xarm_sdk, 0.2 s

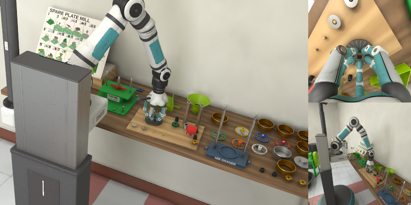R 436 -244 33, 0 0 -100, 100 -9 0, 27, tips 0 -22 147, 20 -7 147, 12 18 147, -13 18 147, -21 -7 147. Base. Camera -1106 -655 1119, 82 22 -53, 34 -93 13
arm.set_servo_cartesian([436.5, -244.3, 33.4, -180.0, -0.1, 84.6])
arm.set_gripper_position(146)
arm.move_thumb(0.0, -21.5, 147.3)
arm.move_index(20.4, -6.8, 147.1)
arm.move_middle(12.4, 17.6, 147.1)
arm.move_ring(-12.9, 17.6, 147.3)
arm.move_little(-21.4, -6.9, 146.6)
base.move(0.0, 0.0, 0.0)

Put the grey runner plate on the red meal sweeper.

arm.set_servo_cartesian([436.4, -244.4, 32.9, -180.0, -0.1, 84.7])
arm.set_gripper_position(59)
arm.move_thumb(0.0, -13.2, 143.4)
arm.move_index(10.3, -3.2, 142.0)
arm.move_middle(6.8, 8.9, 141.9)
arm.move_ring(-6.3, 8.9, 142.0)
arm.move_little(-12.0, -3.9, 142.5)
